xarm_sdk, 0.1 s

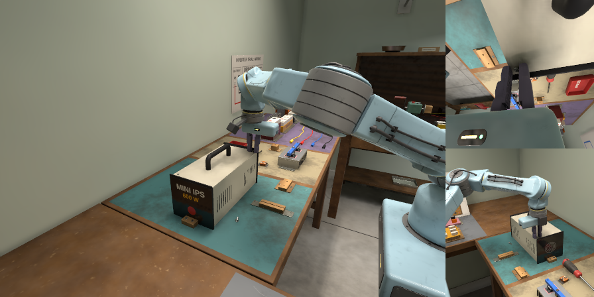R 567 32 931, 1 0 -100, 100 0 1, 12. Camera 277 684 1209, 48 -79 -37, -86 -52 -1
arm.set_servo_cartesian([567.0, 32.1, 930.6, 179.7, -0.1, 90.2])
arm.set_gripper_position(140)

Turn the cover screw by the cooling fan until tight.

arm.set_servo_cartesian([574.4, 30.2, 930.6, 180.1, -0.2, 89.8])
